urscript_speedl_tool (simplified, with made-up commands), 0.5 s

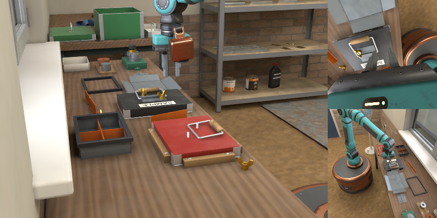R 20 319 1232, 0 100 -1, 97 0 23, 29. Camera 421, 0 34 94, 100 1 0

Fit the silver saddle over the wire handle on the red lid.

speedl(in_tool([0.264, -0.028, 0.000, 0.00, 0.00, 0.01]), a=5)
rq_move(188)
